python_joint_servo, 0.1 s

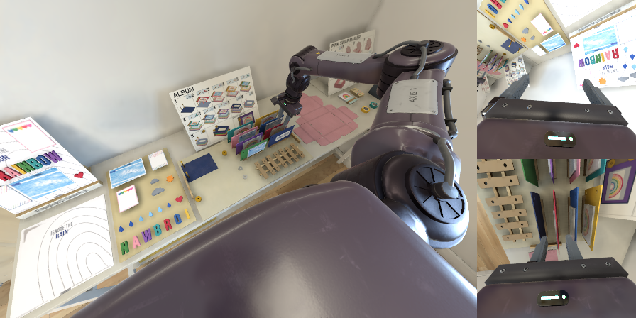R joints 102 67 -124 73 -65 10 8, 496 -515 142, 7 0 -100, 100 -1 7, 36. L joints 24 103 -14 96 -62 36 68, 495 447 403, 49 -44 -76, 64 77 -3, 110. Torso joints 803. Base. Head -31 58. Camera 114 -35 700, 45 -27 -85, -51 -86 0
right.servo_j([1.777, 1.169, -2.159, 1.274, -1.138, 0.183, 0.139])
right.gripper.move(0.036)
left.servo_j([0.423, 1.790, -0.237, 1.671, -1.090, 0.626, 1.178])
left.gripper.move(0.110)
torso.move(0.803)
base.move(0.000, 0.000, 0.000)
head.move(-0.537, 1.012)

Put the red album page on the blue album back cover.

right.servo_j([1.780, 1.169, -2.159, 1.273, -1.140, 0.183, 0.138])
left.servo_j([0.525, 1.625, -0.353, 1.684, -1.011, 0.575, 1.007])
torso.move(0.802)
